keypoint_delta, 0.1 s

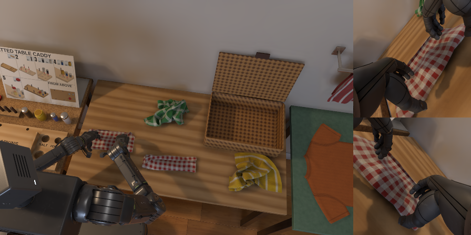R -269 1385 539, 0 100 0, -6 0 100, 51, tips 13 8 104, 18 71 105, 3 71 105, -11 72 103, -22 70 93. L -408 1386 553, 0 100 0, -41 0 -91, 59, tips 13 -3 104, 18 -75 106, 3 -75 106, -10 -75 102, -23 -77 91. Base. Camera 1420, 1 89 45, 100 -1 0

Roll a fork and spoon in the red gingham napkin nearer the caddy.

R499517500501499495500499504t500500500i500500500m500499500r500500500l499503499 L500516500t500500500i500500500m500500500r500500500l500500500 B500500500
